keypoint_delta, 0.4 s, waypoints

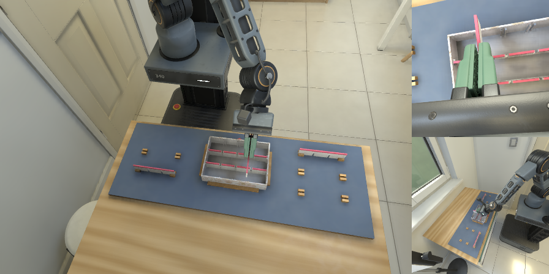R 59 575 312, -14 65 -75, -98 0 19, 2. Base. Camera 684, -8 84 53, 100 9 0

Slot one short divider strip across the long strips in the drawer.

R505503496498505506506505504 B501500500
